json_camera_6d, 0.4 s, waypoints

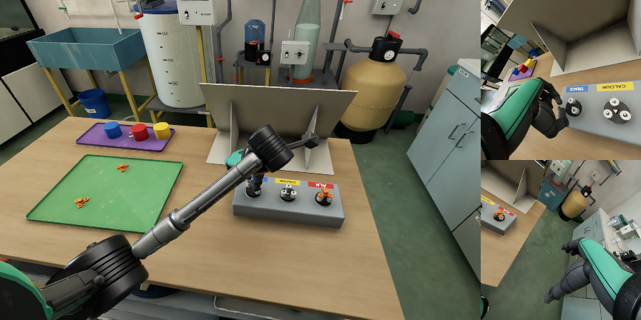R 417 91 300, 1 75 66, 29 -63 72, 96, tips 15 -12 123, 21 106 124, 4 106 125, -13 107 122, -28 104 102. L 23 59 589, 1 75 66, 40 61 -69, 3, tips 18 -33 107, 18 -57 108, 6 -45 63, -10 -43 56, -22 -42 51. Base. Head 17 39. Camera 531, -1 -75 -67
{"right": {"position": [0.417, 0.091, 0.300], "rotation": [-0.956, -0.182, 0.228, 0.292, -0.632, 0.718], "gripper": 0.096, "thumb": [0.015, -0.012, 0.123], "index": [0.021, 0.106, 0.124], "middle": [0.004, 0.106, 0.125], "ring": [-0.013, 0.107, 0.122], "little": [-0.028, 0.104, 0.102]}, "left": {"position": [0.023, 0.059, 0.589], "rotation": [0.918, -0.267, 0.294, 0.397, 0.606, -0.689], "gripper": 0.003, "thumb": [0.018, -0.033, 0.107], "index": [0.018, -0.057, 0.108], "middle": [0.006, -0.045, 0.063], "ring": [-0.010, -0.043, 0.056], "little": [-0.022, -0.042, 0.051]}, "base": [0.000, 0.000, 0.000], "head": [0.301, 0.681]}

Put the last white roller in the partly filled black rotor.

{"right": {"position": [0.417, 0.091, 0.300], "rotation": [-0.956, -0.182, 0.228, 0.292, -0.632, 0.718], "gripper": 0.096, "thumb": [0.015, -0.012, 0.123], "index": [0.021, 0.106, 0.124], "middle": [0.004, 0.106, 0.125], "ring": [-0.013, 0.107, 0.122], "little": [-0.028, 0.104, 0.102]}, "left": {"position": [0.022, 0.060, 0.592], "rotation": [0.918, -0.269, 0.291, 0.396, 0.606, -0.689], "gripper": 0.000, "thumb": [0.018, -0.039, 0.103], "index": [0.019, -0.051, 0.105], "middle": [0.006, -0.045, 0.063], "ring": [-0.010, -0.043, 0.055], "little": [-0.021, -0.041, 0.051]}, "base": [0.000, 0.000, 0.000], "head": [0.300, 0.680]}
